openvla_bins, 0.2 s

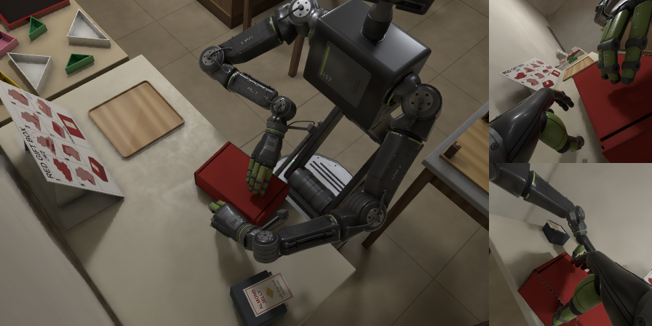R 63 52 1247, -18 78 60, -30 54 -79, 96, tips 15 -13 123, 21 106 124, 4 106 125, -12 107 122, -28 101 104. L -58 163 1213, -25 20 95, 69 72 3, 60, tips 15 -9 125, 24 -84 125, 7 -84 125, -10 -40 66, -21 -39 60. Base. Camera 1171, 5 -52 -85

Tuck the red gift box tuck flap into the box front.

122 134 124 128 131 132 255 128 128 128 128 128 128 128 128 128 128 128 128 128 128 128 128 128 127 128 128 128 160 128 128 128 128 128 128 128 128 128 128 128 128 128 128 128 128 128 128
